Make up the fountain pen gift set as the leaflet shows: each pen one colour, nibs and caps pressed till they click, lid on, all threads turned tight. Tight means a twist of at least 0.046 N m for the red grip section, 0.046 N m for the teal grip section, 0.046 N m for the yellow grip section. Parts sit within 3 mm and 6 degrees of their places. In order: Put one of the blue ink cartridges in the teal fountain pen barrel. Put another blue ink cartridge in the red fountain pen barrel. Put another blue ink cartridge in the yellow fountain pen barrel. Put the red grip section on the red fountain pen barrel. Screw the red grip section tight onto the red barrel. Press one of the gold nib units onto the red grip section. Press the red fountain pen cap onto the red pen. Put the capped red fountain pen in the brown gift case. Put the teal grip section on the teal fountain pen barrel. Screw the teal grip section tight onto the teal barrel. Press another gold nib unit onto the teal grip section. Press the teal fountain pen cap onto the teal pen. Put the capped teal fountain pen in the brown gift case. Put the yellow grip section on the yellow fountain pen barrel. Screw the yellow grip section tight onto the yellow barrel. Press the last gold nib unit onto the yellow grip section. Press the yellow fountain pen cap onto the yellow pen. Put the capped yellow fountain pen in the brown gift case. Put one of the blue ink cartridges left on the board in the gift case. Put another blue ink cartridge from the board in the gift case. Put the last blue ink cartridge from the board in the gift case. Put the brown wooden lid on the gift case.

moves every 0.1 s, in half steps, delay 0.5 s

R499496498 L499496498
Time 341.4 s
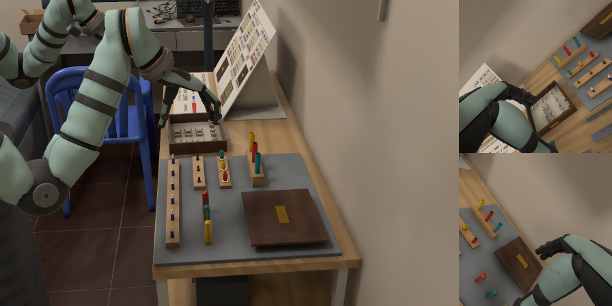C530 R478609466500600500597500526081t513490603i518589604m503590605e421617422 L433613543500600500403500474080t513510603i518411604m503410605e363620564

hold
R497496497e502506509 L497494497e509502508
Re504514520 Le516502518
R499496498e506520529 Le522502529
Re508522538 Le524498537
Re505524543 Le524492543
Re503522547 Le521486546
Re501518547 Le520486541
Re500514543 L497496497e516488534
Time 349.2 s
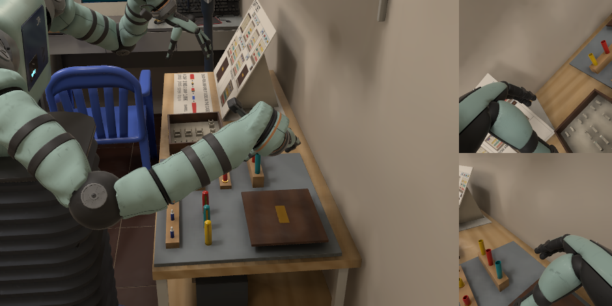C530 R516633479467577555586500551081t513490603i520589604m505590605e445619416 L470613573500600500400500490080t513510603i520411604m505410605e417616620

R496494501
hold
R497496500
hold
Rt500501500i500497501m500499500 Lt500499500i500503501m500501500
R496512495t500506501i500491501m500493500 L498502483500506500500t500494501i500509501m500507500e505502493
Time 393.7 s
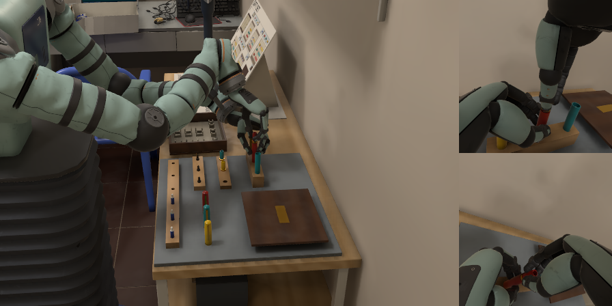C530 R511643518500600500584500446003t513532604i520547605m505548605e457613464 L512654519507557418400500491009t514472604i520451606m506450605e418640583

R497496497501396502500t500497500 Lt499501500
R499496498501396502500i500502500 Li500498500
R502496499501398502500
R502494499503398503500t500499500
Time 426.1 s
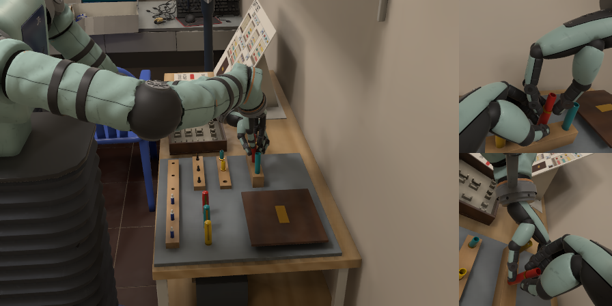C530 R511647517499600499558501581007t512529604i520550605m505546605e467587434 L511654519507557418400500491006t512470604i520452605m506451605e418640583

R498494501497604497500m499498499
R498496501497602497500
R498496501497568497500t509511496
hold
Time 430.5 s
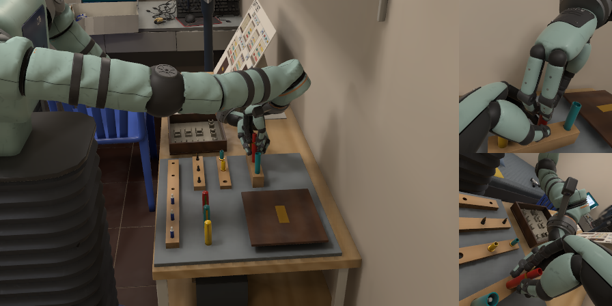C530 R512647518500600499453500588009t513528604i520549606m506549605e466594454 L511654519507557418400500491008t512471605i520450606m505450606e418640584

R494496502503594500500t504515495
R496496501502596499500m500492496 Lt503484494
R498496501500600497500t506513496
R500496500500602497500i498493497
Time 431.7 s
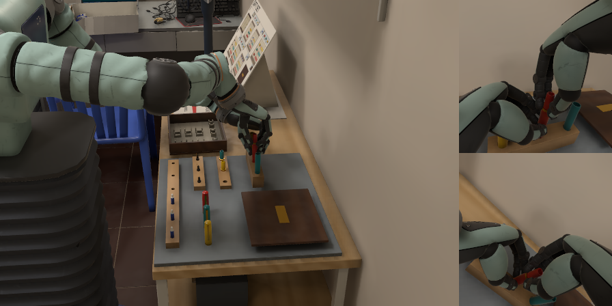C530 R512647518500600501598501480004t510530604i520545604m505549605e469584454 L511654519507557418400500491004t510468604i520451606m505450605e418640584

Ri500498499 Lt506486495
Rt499503499i500498500m500496498 Lt503493498i498505498m500504498
R496496498t500501500i500499500m499501500 L500496500t500499500i500499500m500499500
R497494497t500500499i500501500m499502500 Lt500501500
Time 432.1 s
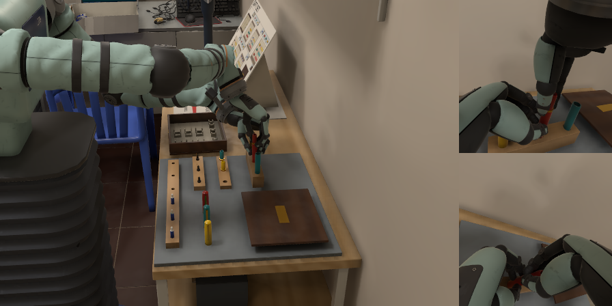C530 R512646518500600500580500440001t515533603i519542604m505550606e467584464 L511654519507557418400500491004t511468604i521451606m505451605e418640584

Rt500499500i500502500m499502500 Lt500501500i500498500m500497501
Rt500498500i500503500m500502500 L497494500t500501500i500498500m500497501
R497494500t500497500i500504500m500503500 Lt500503499i500496499m500496500
R497480500t498490501i500512501m500508500 L498490510t501509500i500491500m500491500
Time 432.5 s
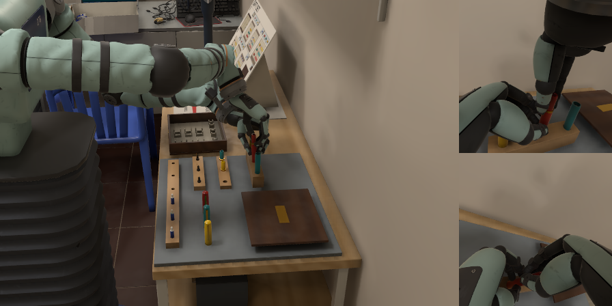C530 R512646518500600500580500440002t516532603i519543604m505549606e467584464 L511654519507557418400500491005t511469604i521451606m505451605e418640584

R496462498t498485501i500517501m501511499 L495480522t502510500i499491500m500491500
R498446489504494499500t497487501 L484464524508500501500i499493500
R500436476511484501500 L470452515521500500500m501497500
R502450456521468500500i500504500 L464450502527500501500
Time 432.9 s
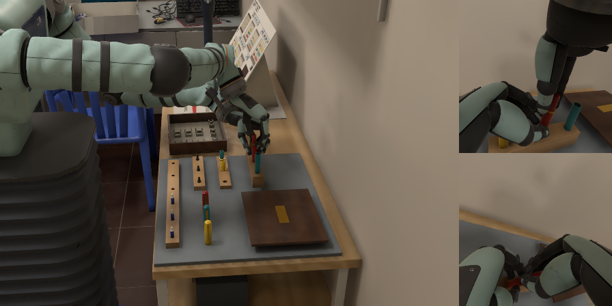C530 R512646518500600500580500440006t516531603i519545604m504553606e467583464 L511654519507557418400500491010t510471604i521448606m505449605e418640584

R505478435531454500500 L462454493528500502500
R507494428534450500500 L468462490525500502500
R507498434531452500500 L477468491521500500500t500501500
R504498444528458499500 L483478496513500500500
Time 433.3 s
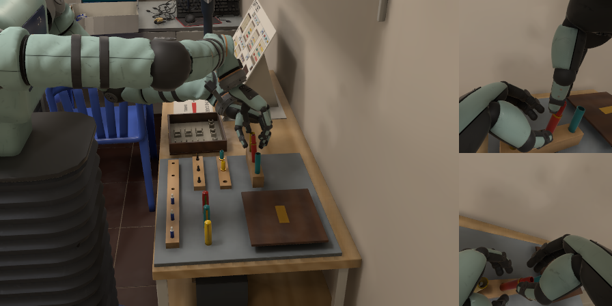C530 R512637517501600503582501443032t514517604i520561605m505563605e469577457 L509649524508561421400500491028t512480604i520440606m505440605e418639589

R503498455526464499500
R504498465520470499500 L496496501501500502500
R502498472516478500500
R501498483510488499500
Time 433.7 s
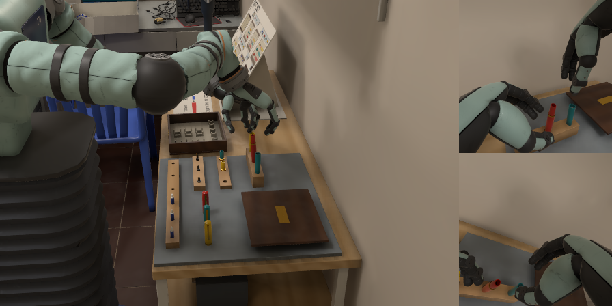C530 R513633505497597524596510475036t513515604i520563605m505564605e465582426 L502640524508576435401502490029t512481604i520439605m506439605e420637590

R499498493
R499498498
hold
hold
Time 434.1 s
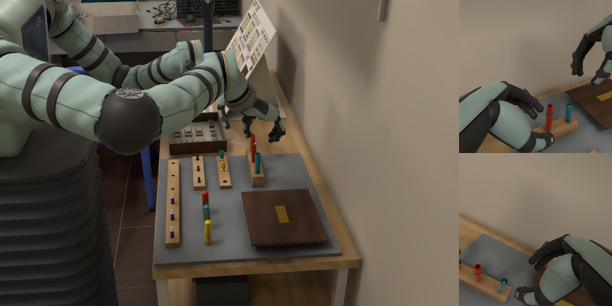C530 R514632496490592538599510502036t513515604i520564605m505564605e458586411 L501639524508578438401502490030t512482604i520439605m506439605e420637590

R497496500500498500500
hold
Lt500504501i499495501m499504498
Lt500513502i497486502m499515488
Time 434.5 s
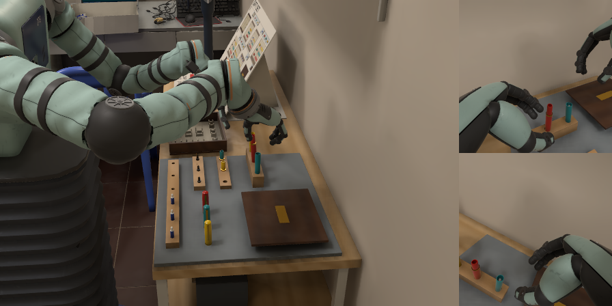C530 R514632494489591541599510506036t513515604i520564605m505564605e457586410 L501639524508578438401502490030t512482604i520439605m506439605e420637590

Lt500522501i496477500m499524471
Lt501524498i496478497m500520464
Lt501517497i495485496m500508473
Lm501500485
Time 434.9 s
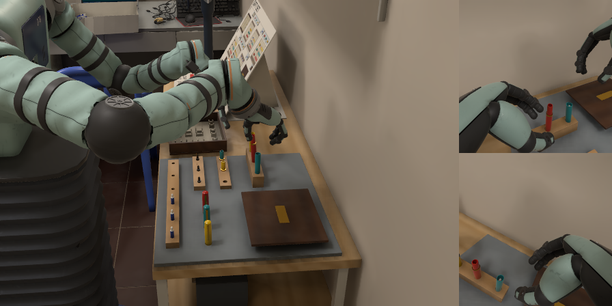C530 R514632494488591541599510507036t513515604i520564605m505564605e457586410 L501639524508578438401502490030t512482604i520439606m506439605e420637590

Lm501500493
hold
hold
Li500497499
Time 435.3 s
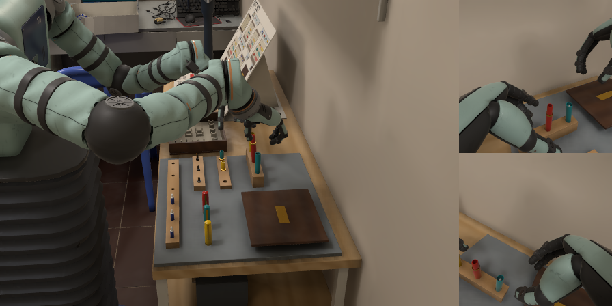C530 R514632494488591541599510506036t513515604i520564605m505564605e457586410 L501639524508578438401502490052t513504605i516416606m504463574e420637590

hold
Lt500498500i500501500
R499502493506494500500 L488498489508500501500t500489501i500507501
R500510479511482501500e485506479 L471502469524500500500t500484501i500512501
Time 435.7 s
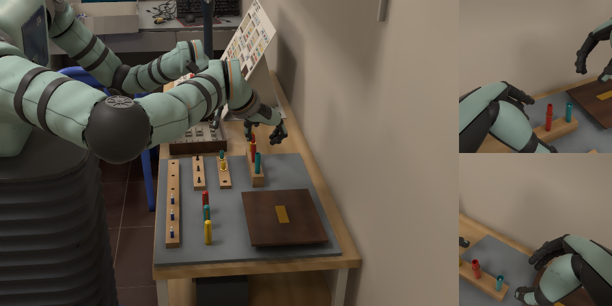C530 R514632494488591541599510506036t513515604i520564605m505564605e457586410 L501639524508578438401502490059t513510603i513414605m506463563e420637590

R500516463518470500500 L454506447541500502500t500485501i500510500
R504520452523464499500 L439510429555498503500t500487500
R507520449526464499500 L431514420561498503500t500488500i500507499e541488422
R506516455523466499500 L431516420562498502500t500488500i500510500e546478418
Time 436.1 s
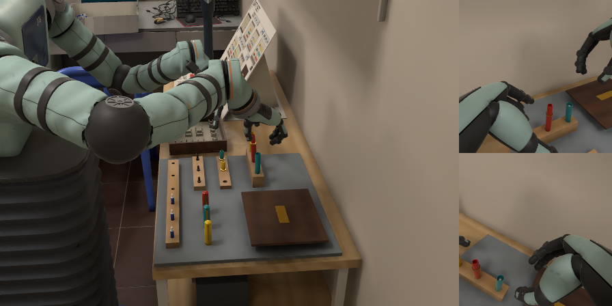C530 R514633493487590542599510509036t513515604i520564605m505564605e457586409 L500639523507580440401502490054t513507604i513416606m506464563e421637589

R505514466519472497500 L446528441551498501500t500489500i500511500e527486427
R502510477514478498500 L467542468530500501500t500492500i500511500e503498458
R498506489510484499500 L482548489514500501500t500500499i500503500e497502490
R496500498 L492542499t500494498i500508498m500500498
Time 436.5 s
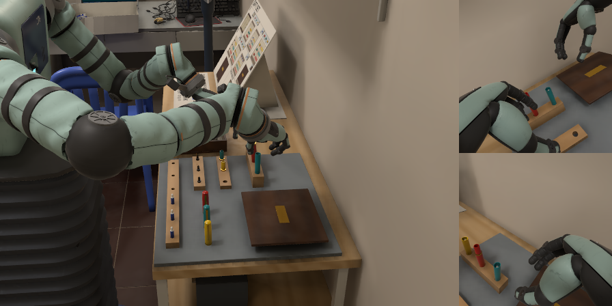C530 R514637484476582551594506534036t513515604i520564605m505564605e451591402 L487642510507596474401505490032t513490604i513427606m506464563e426636576

L496526501t500498500i500504500m499500500
R498496501 L497508500t500496500i500507499m500500499
Lt500502501i500500501m500500501
Lt500499500i500502500
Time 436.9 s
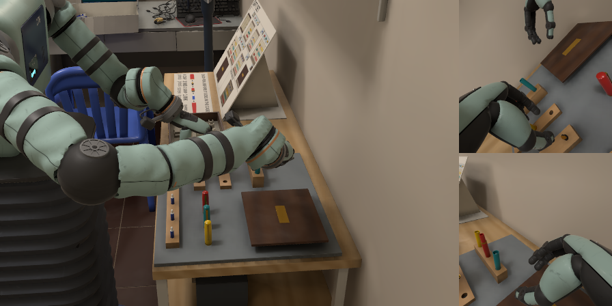C530 R515640478467577555586500551036t513515604i520564605m505564605e448599403 L480652502508600500401508491016t513480604i513439606m506464563e428635566

Lt500493498i501508498m500500499
Lt499500500i500499500m499500500
hold
R500496506 L498498504t500504501i499495501m500500501
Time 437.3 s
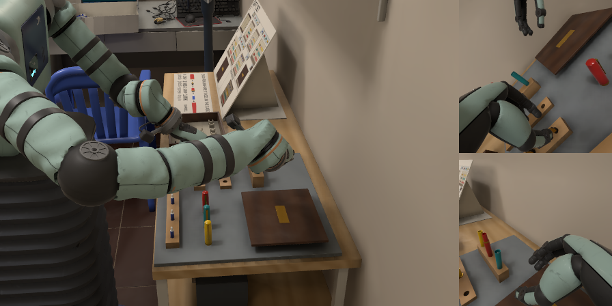C530 R515640478467576555586500551036t513515604i520564605m505564605e448599403 L479655502507600501401507491010t513477604i513445605m505464562e428635567

hold
hold
hold
L497504503500496500500
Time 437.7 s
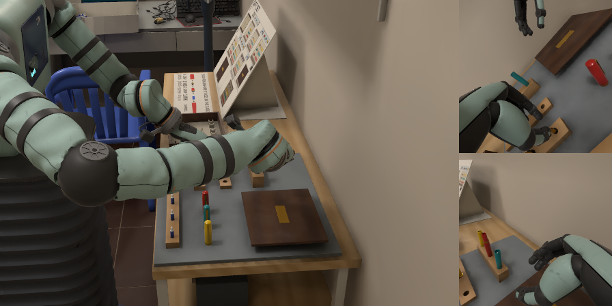C530 R515640478467576555586500551036t513515604i520564605m505564605e448599403 L479655502507600501401507491009t513476604i513446605m505464562e428635567

L497510503500492500500
L497514503
L497514503500496500500
L498512504
L497510503
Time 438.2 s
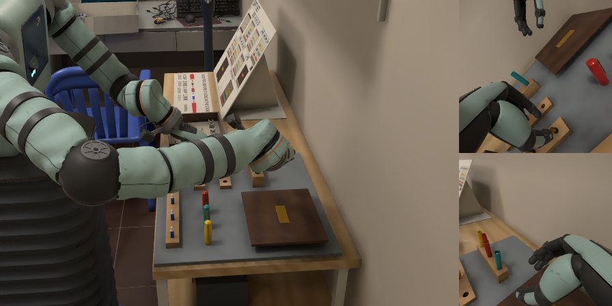C530 R516640478467576555586500551036t513515604i520564605m505564605e448599403 L479656502507600501401507491011t513478604i513444605m505464563e428635567

L498510501
L498506501
L498502501
hold
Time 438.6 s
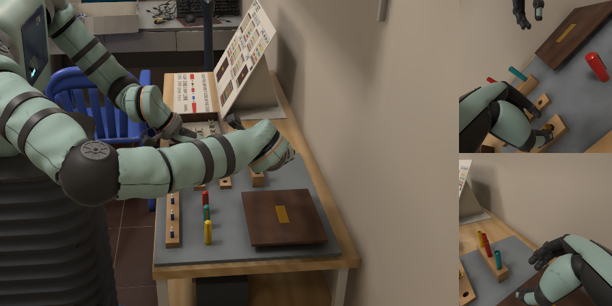C530 R516640478467576555586500551036t513515604i520564605m505564605e448599403 L479659502507600501401507486011t513478604i513444605m505464563e427636567

hold
L497496503
Lt500497500i500502500
Lt500495500i500505500
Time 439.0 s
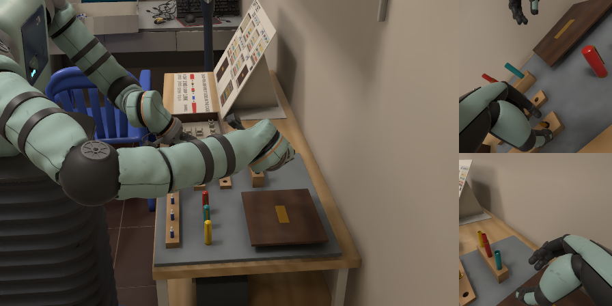C530 R516640478467576555586500551036t513515604i520564605m505564605e448599403 L479662502507600501401507486011t513478604i513444605m505464563e427636567

hold
Lt500496500i500505500
Lt500497500i501505500
Lt500497500i501505500
Lt500497500
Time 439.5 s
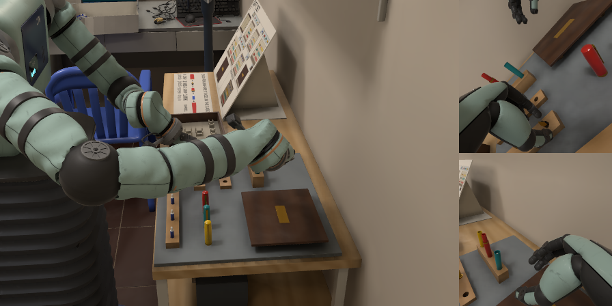C530 R516640478467576555586500551036t513515604i520564605m505564605e448599403 L479662502507600501401507486009t513476604i513445605m505464563e427636567

Lt500496500i500502500
Lt500498499i500504499m500500499
Lt500499500i499500500
Lt500499499i500502499
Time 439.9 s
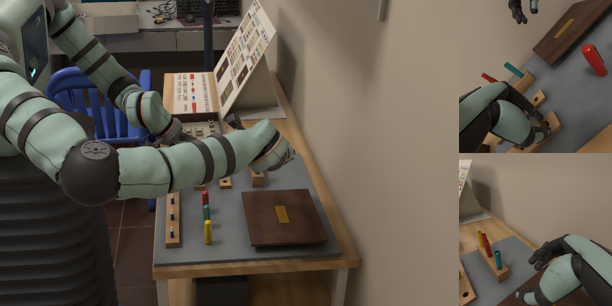C530 R516640478467576555586500551036t513515604i520564605m505564605e448599403 L479662502507600501401507486001t513472604i514451605m505464563e427636567

Lt500494498i501506498m500500499
Lt501490497i502510496m500500497
hold
Lm500500497
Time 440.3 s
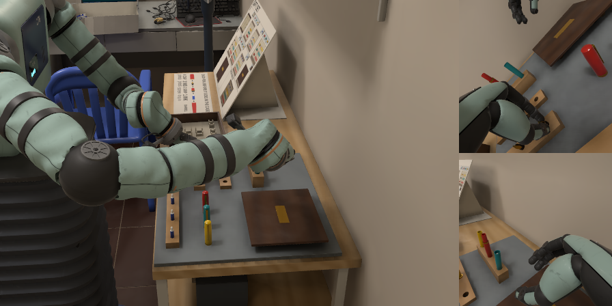C530 R516640478467576555586500551036t513515604i520564605m505564605e448599403 L479662502507600501401507486000t513470604i514454605m505464562e427636567

Lm500500497
Lt501491497
Lm500500497
hold
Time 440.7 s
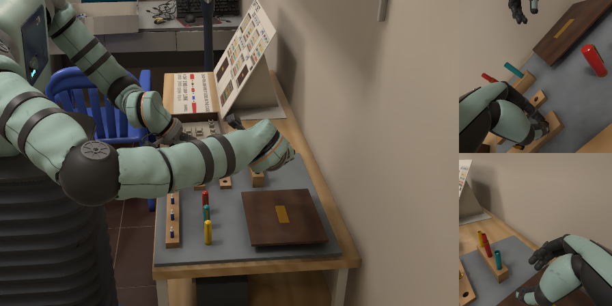C530 R516640478467576555586500551036t513515604i520564605m505564605e448599403 L479662502507600501401507486000t513468604i514455605m505463560e427636567

Rt500503500i500498500m500498500 L498492501
Rt500504500i500499500m500499500 L498472501m500500498e507494496
Rt500509499i500497500m500496500 L500446503500504500500e512492495
Rt500501500i500501500m500499500 L518426511500518500500e529478512
R497496505500502500500t500506499i500497500m500497499 L539418521500536500500e549454542
R495496525508512503500t499497500i500499500m500499500 L561422535501556502500m500499499e562430576
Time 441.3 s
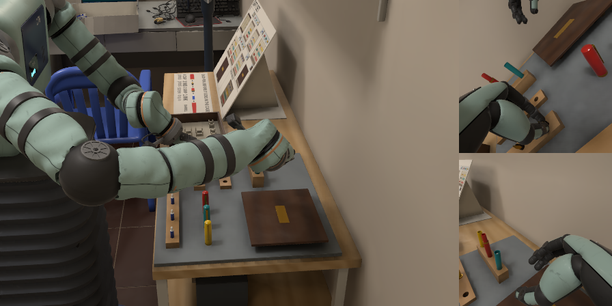C530 R516640478467576555586500551036t513515604i520564605m505564605e448599403 L479662502507600501401507486000t513468604i514455605m505463555e427636567

R491496548519524507500 L577430544501570502500e558416590
R487494571529536509500 L580438544498574501500
R485496587536546511500 L575446541498568501500
R482504587533542511500e510510518 L560466533497554500500
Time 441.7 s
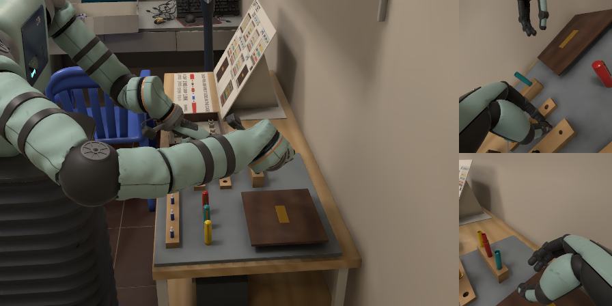C530 R515640478467576556586500551028t513521604i520562605m505561605e449599403 L482649504507600500400507497000t513468604i514455605m505463554e433631571

R479508584528530508500e499552535 L546488526497542500500
R484516577522520505500e485590550 L538502523499534498500
R491528566511512501500e484582556 L531506518499530498500
R493534553503506500500e492558552 L520504512499520498500
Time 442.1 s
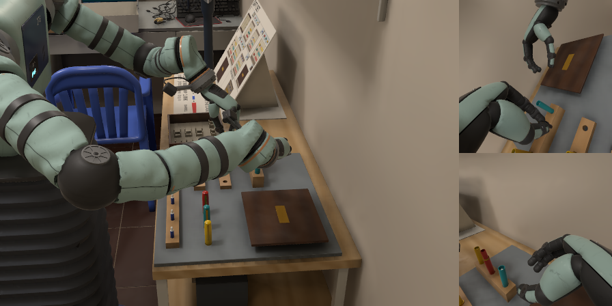C530 R515639491477564573595499531029t512519604i520560605m505560605e448601404 L499635512505600499412505547000t513468604i514455605m505462553e444614587

R493528541e495538541 L508500506
R494518526e498522528
L497498500500500500500
hold
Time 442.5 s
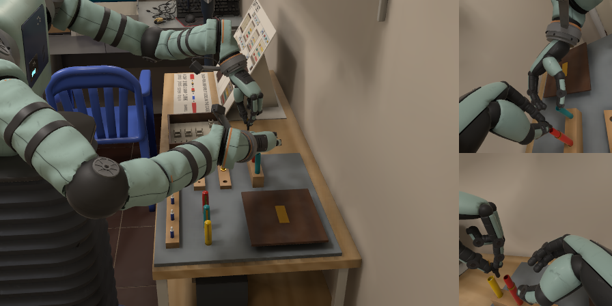C530 R512642509490548587599500511029t512518604i520560605m505560605e447615413 L510634517504600496431505572000t513468604i514455605m505462553e445610588

hold
hold
hold
hold
